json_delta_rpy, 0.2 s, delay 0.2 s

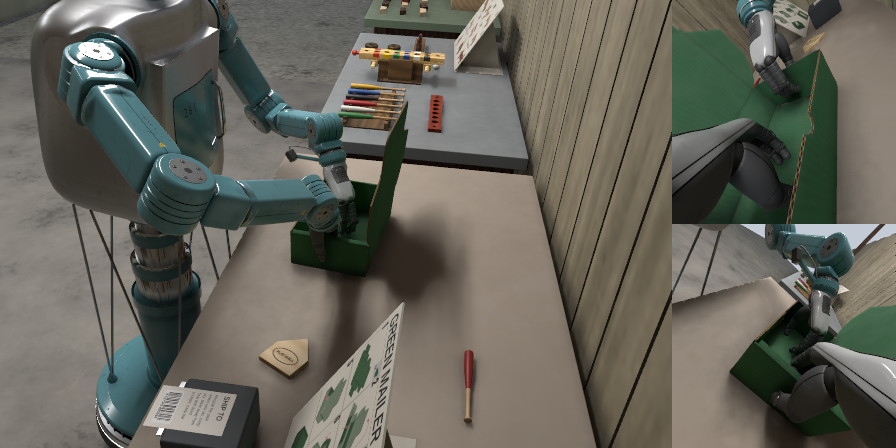R 436 -101 38, 1 1 -100, 9 100 1, 3, tips 17 42 122, 21 60 121, 6 60 127. L 431 61 17, 0 1 -100, -66 75 1, 40, tips 15 -20 124, 21 -74 125, 4 -76 125. Base. Camera 669 -1132 777, -17 83 -53, 98 22 3

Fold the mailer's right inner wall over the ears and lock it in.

{"right": {"position": {"x": 0.8, "y": -1.8, "z": -0.3}, "grip": 0.00, "thumb": {"thumb_x": -0.2, "thumb_y": -1.0, "thumb_z": 1.2}, "index": {"index_x": -0.5, "index_y": 1.3, "index_z": 0.1}}, "left": {"position": {"x": 1.7, "y": 0.1, "z": 13.8}, "grip": 0.30, "thumb": {"thumb_x": 0.1, "thumb_y": -2.0, "thumb_z": 0.0}, "index": {"index_x": 0.1, "index_y": 2.7, "index_z": -0.2}, "middle": {"middle_x": 0.0, "middle_y": 3.2, "middle_z": 0.0}}}
